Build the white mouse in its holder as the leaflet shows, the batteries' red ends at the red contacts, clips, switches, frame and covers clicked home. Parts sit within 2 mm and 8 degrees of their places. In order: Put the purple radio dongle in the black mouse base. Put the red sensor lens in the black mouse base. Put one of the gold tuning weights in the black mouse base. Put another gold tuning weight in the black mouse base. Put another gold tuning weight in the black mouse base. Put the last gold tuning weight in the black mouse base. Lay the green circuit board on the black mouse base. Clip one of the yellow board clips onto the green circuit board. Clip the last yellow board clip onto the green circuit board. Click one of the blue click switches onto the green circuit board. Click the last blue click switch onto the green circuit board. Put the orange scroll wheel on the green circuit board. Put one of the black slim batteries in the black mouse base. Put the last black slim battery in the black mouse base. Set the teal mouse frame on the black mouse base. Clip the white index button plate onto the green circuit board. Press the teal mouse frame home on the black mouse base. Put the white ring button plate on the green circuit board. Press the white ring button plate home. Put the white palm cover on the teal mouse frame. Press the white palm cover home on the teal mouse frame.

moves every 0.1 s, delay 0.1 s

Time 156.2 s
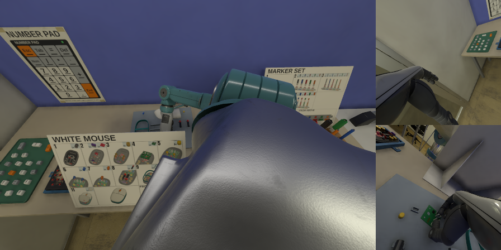C551 R477660359500600500477500403006t517532606i518562608m506544574e532592343 L377556156500600500594500465096t515512623i521394624m504394625e444550110 E431551

Rt501502500i501495500
Rt500498500i500499500
Rt501502498i501497498m500500499
Rt501505497i501495496m500500497
Rt501508496i501493495
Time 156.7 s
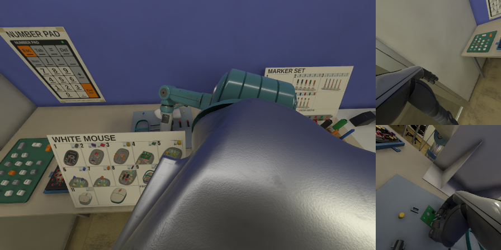C551 R477660359500600500477500403004t518532606i518558608m507544574e532592343 L377556156500600500594500465096t515512623i521394624m504394625e444550110 E431551

Ri501493496m500500497
Rt500508497i502491496m500500497
Rm500500497
Rm500500497
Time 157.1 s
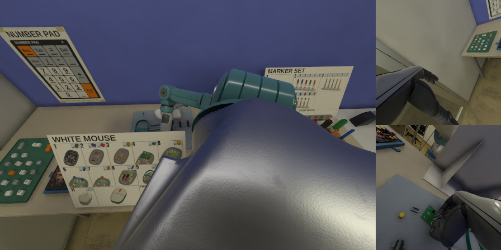C551 R477660359500600500477500403002t518534606i518558608m507544570e532592343 L377556156500600500594500465096t515512623i521394624m504394625e444550110 E431551

Rm500500497
R500496500
R500488500m500500497
R501482499500501500500
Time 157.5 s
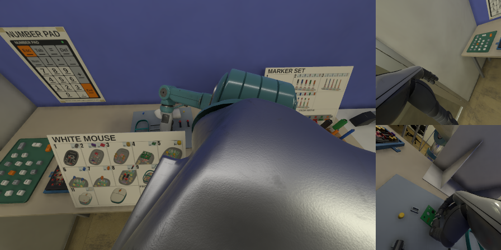C551 R477659359500600500477500403002t518534606i519558608m507544566e532591343 L377556156500600500594500465096t515512623i521394624m504394625e444550110 E431551

R504480498500503500500
R513483494500507500500m500501498
R526488488499514500500
R538492482499521500500e554503472
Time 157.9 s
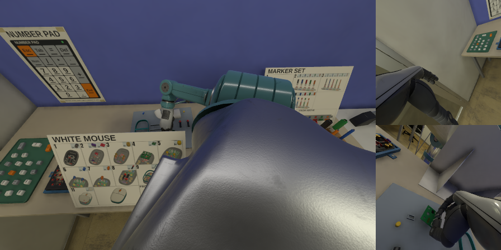C551 R479651357500600501472501404002t518534606i519558608m507544564e539589344 L377556156500600500594500465096t515512623i521394624m504394625e444550110 E431551

R548494477499526500500e561508454
R554495475500529500500e563504442
R556497474500531500500
R557499474500532500500
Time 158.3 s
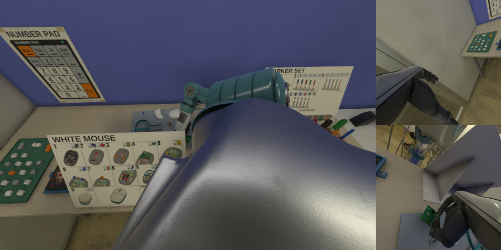C551 R498648348500600500440500420003t518534606i519558608m507545563e564590327 L377557156500600500594500465096t515512623i521394624m504394625e444551110 E431551

R558502474500531500500
R557505474500531499500
R556508474499531499500
R553508475499529500500
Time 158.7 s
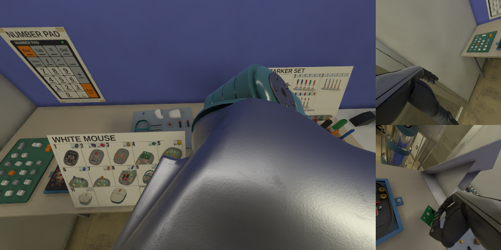C551 R523649338500600500410500456003t518534606i519558608m507545563e582585295 L377557156500600500594500465096t515512623i521394624m504394625e444551110 E431551

R548508477500526500500
R537510483500520500500
R521513490500512500500e500492481
R509511496500505499500e503494496
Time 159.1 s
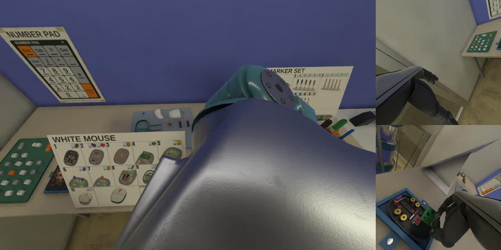C551 R543652328499600500400499493003t518534606i519558608m507545563e584579270 L377557156500600500594500465096t515512623i521394624m504394625e444551110 E431551

R503506499e503496501
hold
hold
hold
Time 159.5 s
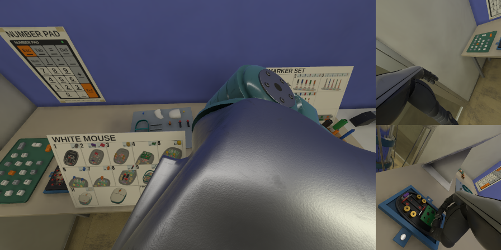C551 R545655327500600500400500498003t518534606i519558608m507545563e585577269 L377556156500600500594500465096t515512623i521394624m504394625e444550110 E431551

hold
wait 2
R500501500500502503500
R501502500501504505500e500498496
R501503500501504503500
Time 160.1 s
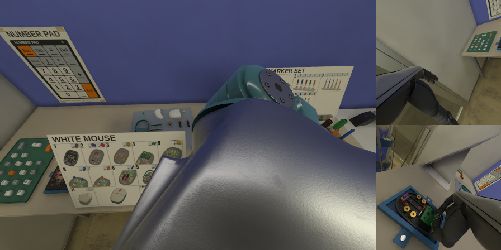C551 R545655327497600500400497500003t518534606i519558608m507545563e585578269 L377556156500600500594500465096t515512623i521394624m504394625e444550110 E431551

R500504500
R499504500
R500503500
R500503500
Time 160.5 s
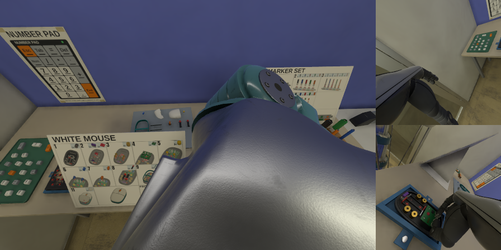C551 R545657327496600501400496502003t518534606i519558608m507545563e585578269 L377556156500600500594500465096t515512623i521394624m504394625e444550110 E431551

hold
R500501501
hold
hold
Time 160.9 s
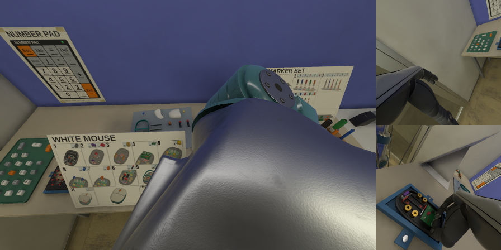C551 R545658327496600501400496502003t518534606i519558608m507545563e585578269 L377556156500600500594500465096t515512623i521394624m504394625e444550110 E431551

hold
Rt500504498i500495497
Rt499500500i500499500
Rt500499500i500501500
Rt500498500i500502500
Rt500497501i500502500
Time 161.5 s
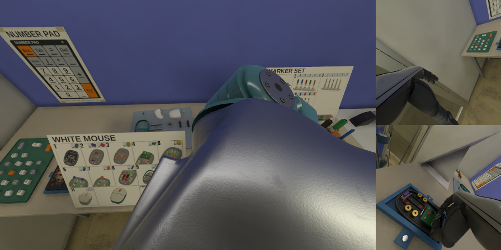C551 R545658327496600501400496502004t517533606i519559609m507545563e585578269 L377556156500600500594500465096t515512623i521394624m504394625e444550110 E431551

Rt500496501i500503500
Rt500495500i499506499m500499504
Rt500498499i499505499m500498507
Rm500498508
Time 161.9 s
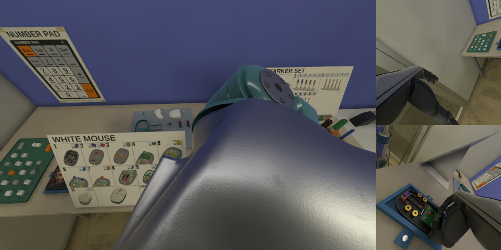C551 R545658327496600501400496502011t517528607i518564608m507544565e585578269 L377556156500600500594500465096t515512623i521394624m504394625e444550110 E431551

Rm500500506
Rm500501504
Rm500501503
hold
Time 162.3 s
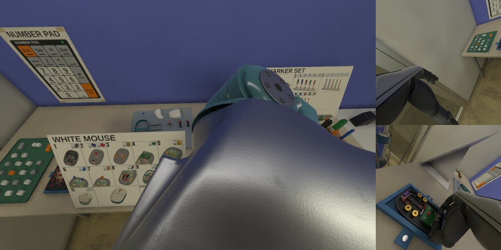C551 R545658327496600501400496502011t517528606i518566608m507544573e585578269 L377556156500600500594500465096t515512623i521394624m504394625e444550110 E431551

hold
R500492500
R500483500
R500477499
R500475499e509482500
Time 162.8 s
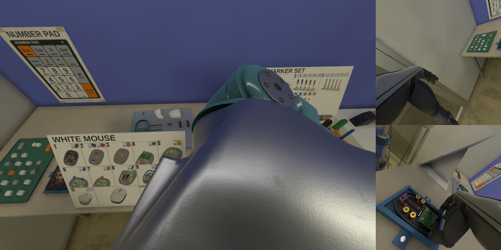C551 R545654328496600501400496502011t517528606i518566608m507544574e586576268 L377556156500600500594500465096t515512623i521394624m504394625e444550110 E431551

R500477500
R500482500
R500490500
hold
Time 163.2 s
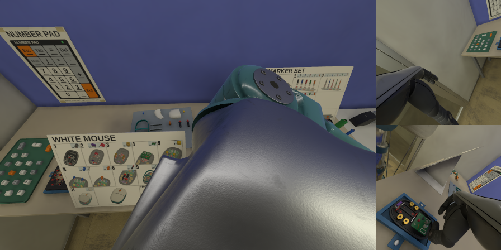C551 R545644327496600501400496502011t517528606i518566608m507544574e589570267 L377556156500600500594500465096t515512623i521394624m504394625e444550110 E431551

hold
hold
B502501495
B507503483
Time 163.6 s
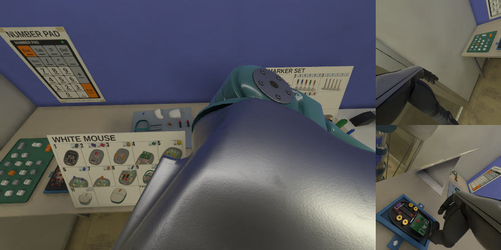C551 R545644327496600501400496502011t517528606i518566608m507544574e589569267 L377556156500600500594500465096t515512623i521394624m504394625e444550110 E431551

B514506466
B521508451
B525509442
B526510438
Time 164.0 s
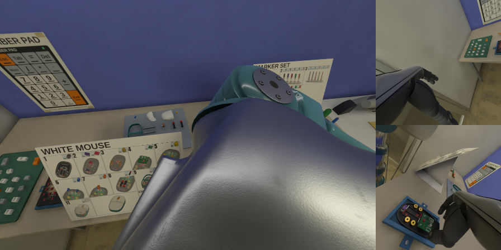C551 R545644327496600501400496502011t517528606i518566608m507544574e589569269 L377556156500600500594500465096t515512623i521394624m504394625e448550109 E431551

B525510441
R501500500 B521508449
B516506462
B509503478
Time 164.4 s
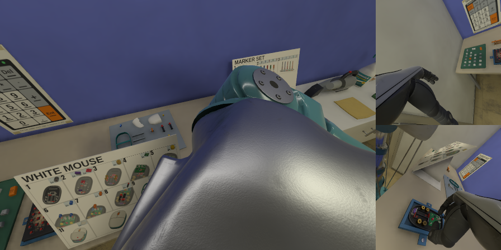C551 R546643327496600501400496502011t517528606i518566608m507544574e590569269 L377557156501600500594499465096t515512623i521394624m504394625e447550109 E431551

hold
hold
hold
hold
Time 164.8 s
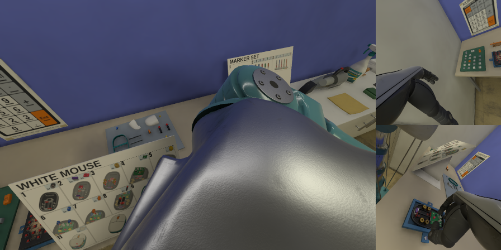C551 R545644327496600501400496502011t517528606i518566608m507544574e588569267 L377556156500600500594500465096t515512623i521394624m504394625e443550110 E431551

hold
hold
hold
R491501504500501500500
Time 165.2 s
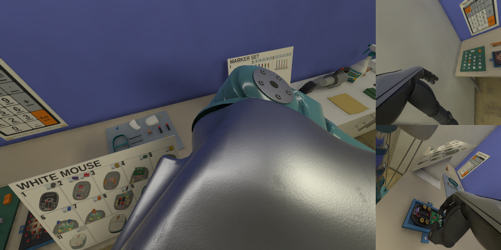C551 R545644327496600501400496502011t517528606i518566608m507544574e589569267 L377556156500600500594500465096t515512623i521394624m504394625e444550110 E431551

R480502508500502500500e494516505
R468503514500503499500e489527508
R460503518500504499500
R452504521500505499500
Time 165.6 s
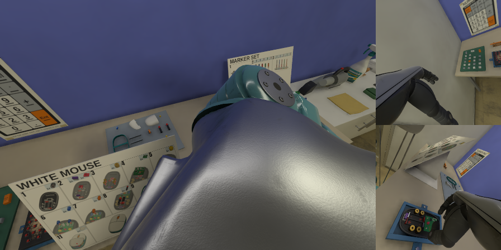C551 R535645332497600501400497506011t517528606i518566608m507544574e586576270 L377556156500600500594500465096t515512623i521394624m504394625e444550110 E431551

R448505523500505499500
R447505524500505500500e486526536
R447505523500506500500e481528535
R447506522500506499500e473531533
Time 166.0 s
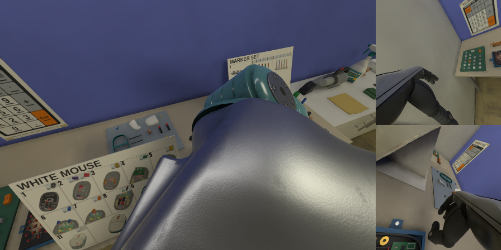C551 R513647341498600500401498513011t517528606i518566608m507544574e581587283 L377557156500600500594500465096t515512623i521394624m504394625e444551110 E431551

R447506523500506499500e467532532
R447506523500505500500e463529531
R448506523500505500500e460526529
R453506521500505500500
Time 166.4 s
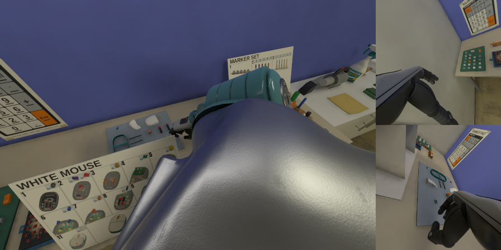C551 R490650351499600500402499521011t517528606i518566608m507544574e568600297 L377556156500600500594500465096t515512623i521394624m504394625e444550110 E431551

R459505518500505499500
R469504513
R479502509501502500500
R490501504
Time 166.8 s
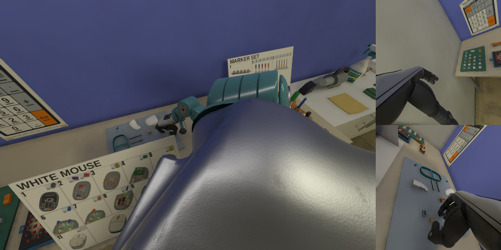C551 R475652358501600500404501527011t517528606i518566608m507544574e553607307 L377556156500600500594500465096t515512623i521394624m504394625e444550110 E431551

R496500501
R500500500
hold
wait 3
R501506500t500501500i500499500
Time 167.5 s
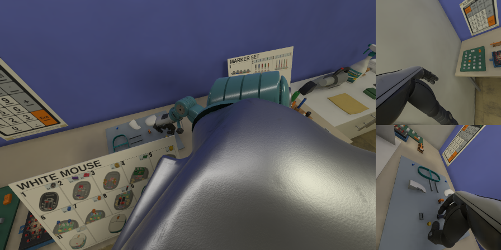C551 R473652359500600500404500527011t517528606i518566608m507544574e551608308 L377556156500600500594500465096t515512623i521394624m504394625e444550110 E431551

R503511500t500504499i500496499m500500499
R503513500t500501500i500499500m499500500
R501512500t500504499i500497499m500500499
R500511500t500500501i500500501m500500501
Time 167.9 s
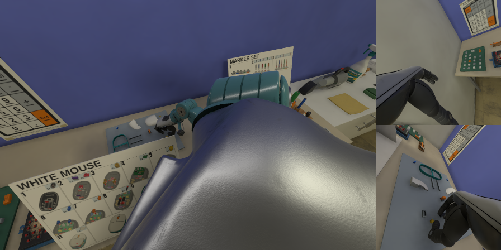C551 R474656359500600500404500527008t517531606i518563607m506544573e551608307 L377556156500600500594500465096t515512623i521394624m504394625e444550110 E431551

R500510500t500501499i500497499m500500501
Rt500499501i500500501
R500502500
hold
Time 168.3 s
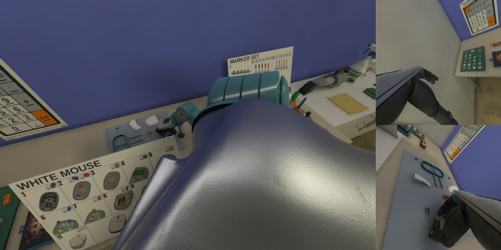C551 R474659359500600500404500527006t517531606i518562607m506543574e550608307 L377556156500600500594500465096t515512623i521394624m504394625e444550110 E431551

Ri500501500
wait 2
Rt500505500i500495500
hold
Ri500495500
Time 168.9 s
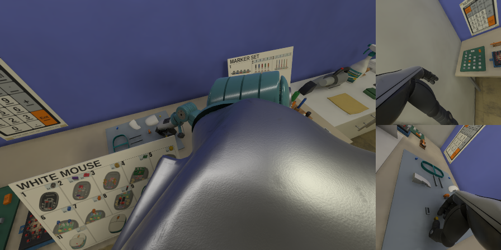C551 R474660359500600500404500527004t517533607i518561608m506544574e550608307 L377556156500600500594500465096t515512623i521394624m504394625e444550110 E431551

Ri501494500
Ri501494500
Rt500501500i501494500
Rt500498499i500499499
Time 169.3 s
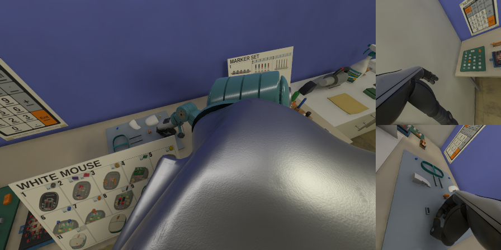C551 R474659359500600500404500527000t517536607i519555609m506544574e550608307 L377556156500600500594500465096t515512623i521394624m504394625e444550110 E431551

Rt501500498i500499498m500500497
Rt501502498i501497498
Rm500500497
Ri500497499m500500497
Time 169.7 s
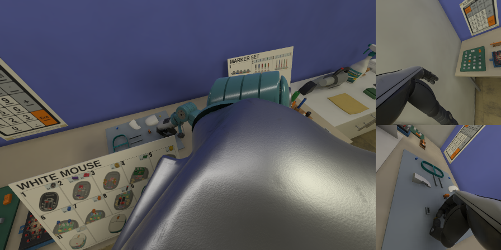C551 R474659359500600500404500527000t518535606i519554608m506544572e550608307 L377556156500600500594500465096t515512623i521394624m504394625e444550110 E431551

Rt500502500m500500497
hold
R500496500
R500489500
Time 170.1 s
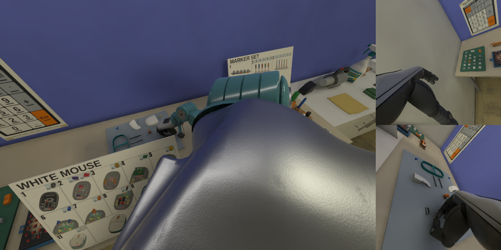C551 R474659359500600500404500527000t518535606i519554608m506544569e550608307 L377556156500600500594500465096t515512623i521394624m504394625e444550110 E431551

R501483500
R503480499500501500500e503499499
R510482495499502500500
R520488490500504500500
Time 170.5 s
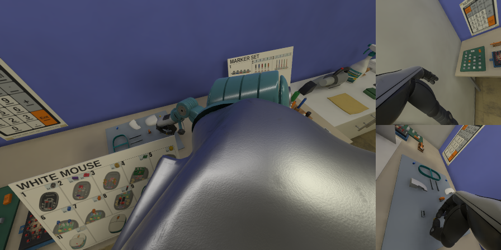C551 R475652358500600500404500528000t518534607i519554608m506544569e551608307 L377556156500600500594500465096t515512623i521394624m504394625e444550110 E431551

R532492484500507500500
R543494479500510500500e536485465
R549495476500511500500e549471468
R552496475500511500500e555458473
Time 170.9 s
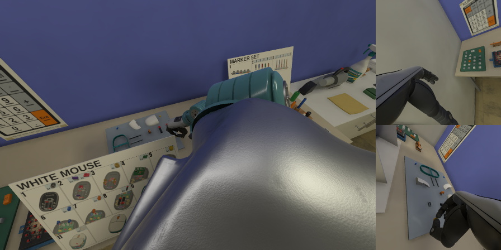C551 R490648351500600500408500539000t518534607i519554608m506544569e562604297 L377556156500600500594500465096t515512623i521394624m504394625e444550110 E431551

R552498474499511500500e545457465
R552501474499511500500e531462454
R551504474500511500500
R551505475500511500500
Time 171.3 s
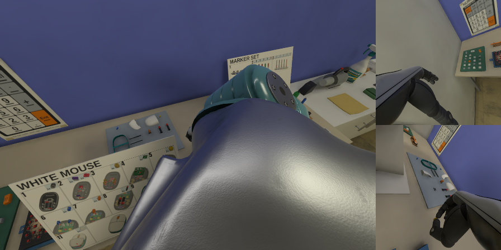C551 R512648340500600500416500554000t518534607i519554608m506544569e581587281 L377557156500600500594500465096t515512623i521394624m504394625e444551110 E431551

R546506477500510500500e513462466
R538508481500508500500e507471474
R525512488500505500500e501487483
R511516494e500498497
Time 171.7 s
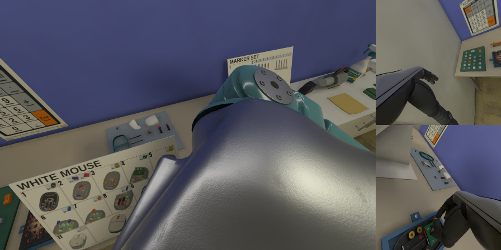C551 R530651331499600500424500565000t518534607i519554608m506544569e587572265 L377557156500600500594500465096t515512623i521394624m504394625e444551110 E431551

R503514498e501501505
R501507500500500499500t500503498i500498499e501501505
hold
hold
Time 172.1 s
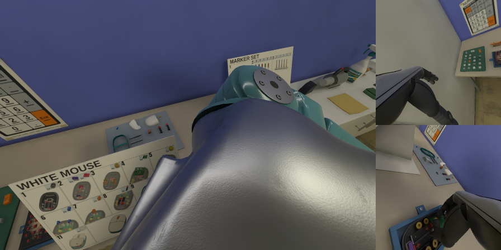C551 R532655330500600500425500566000t518535607i519554608m506544569e587572265 L377556156500600500594500465096t515512623i521394624m504394625e444550110 E431551

hold
hold
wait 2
R499501500
hold
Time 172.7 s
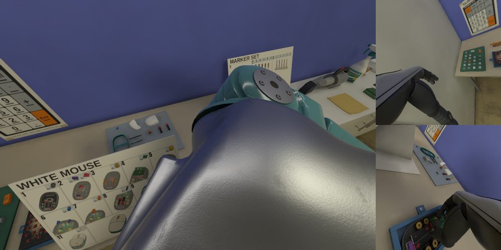C551 R532655330500600500425500566000t518535606i519554608m506544569e587572265 L377556156500600500594500465096t515512623i521394624m504394625e444550110 E431551

R500502500
R500503500
R500503501
hold
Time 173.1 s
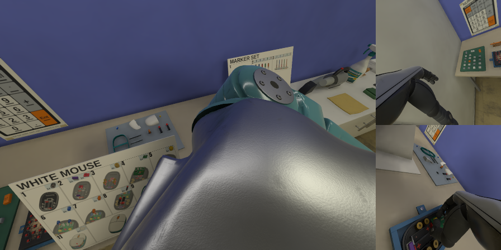C551 R532656330500600500425500566000t518535606i519554608m506544569e587572265 L377556156500600500594500465096t515512623i521394624m504394625e444550110 E431551

R500501500
hold
hold
hold
hold
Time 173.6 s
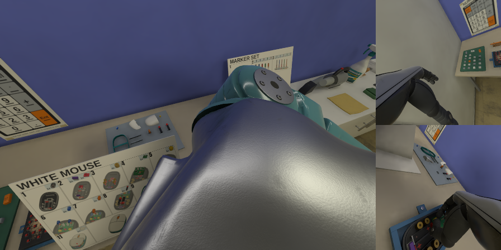C551 R532657330500600500425500566000t518535606i519554608m506544569e587572265 L377556156500600500594500465096t515512623i521394624m504394625e444550110 E431551

R500502500t500505498i501496498
R501504500t500508496i501493496m500500498
R501506499t501510495i502492495m500500497
R501509499m500500497
